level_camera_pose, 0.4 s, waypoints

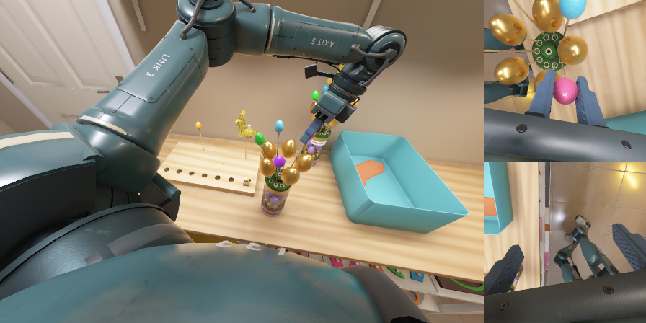R 530 115 -5, 0 100 -1, 15 -1 -99, 110. L 177 266 352, -32 95 1, 63 21 75, 25. Base. Head 37 46. Camera 599, 0 72 70, 100 0 0
R633529249500600499515499401110 L544566338468595501563521575025 B500500500 E500500

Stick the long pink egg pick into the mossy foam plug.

L544568338468595501563521575022
